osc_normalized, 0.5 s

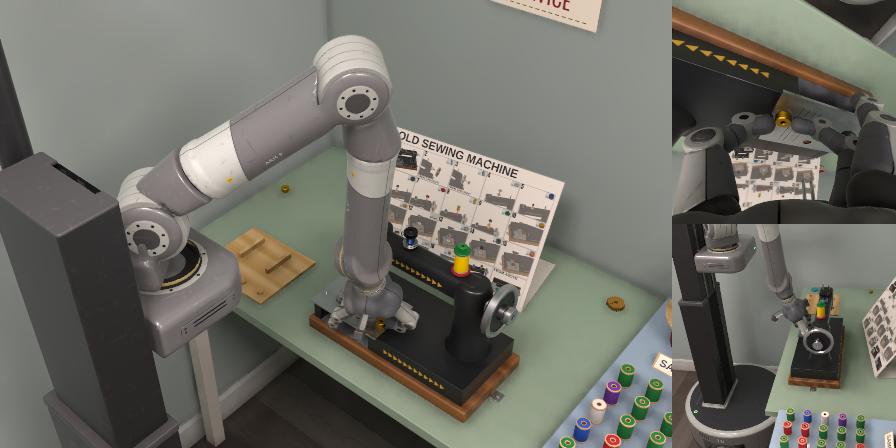R 439 -157 89, 35 13 -93, -35 94 0, 18, tips 0 -23 158, 30 95 176, 0 19 159, -30 99 175. Base. Camera -517 -943 1321, 57 54 -62, 67 -74 -2

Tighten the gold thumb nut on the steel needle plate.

[0.000, 0.000, 0.000, 0.000, 0.000, 0.000, 0.67, 0.000, -0.022, 0.001, 0.000, 0.084, -0.045, 0.000, 0.017, 0.001, 0.000, 0.076, -0.044, 0.000, 0.000, 0.000]
